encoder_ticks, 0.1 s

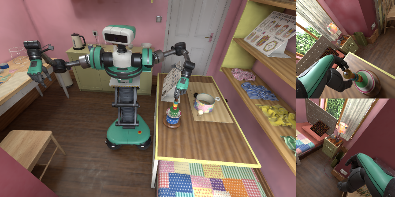R joints 39 76 13 105 89 -100 15, 416 -410 1209, 0 17 -99, 100 10 1, 39, tips 15 10 125, 15 83 126, 6 44 74, -10 40 66, -21 39 59. L joints 66 118 -56 120 121 -58 -26, 354 423 1076, -2 0 -100, -88 47 2, 36, tips 16 -21 125, 24 -72 126, 6 -73 126, -10 -42 57, -22 -41 51. Torso joints 272. Base. Camera 1147 173 1705, -77 4 -64, 2 100 3
2487,2908,2199,3247,3062,915,2222,39,15,10,125,15,83,126,6,44,74,-10,40,66,-21,39,59,2804,3392,1415,3414,3423,1392,1750,36,16,-21,125,24,-72,126,6,-73,126,-10,-42,57,-22,-41,51,272,0,0,2048

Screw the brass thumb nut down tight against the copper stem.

2489,2910,2198,3246,3063,915,2222,39,15,10,125,15,84,126,6,44,74,-10,40,66,-21,39,59,2719,3487,1480,3531,3239,1507,2172,37,15,-21,125,24,-73,126,6,-73,126,-10,-41,61,-21,-40,57,271,0,0,2048
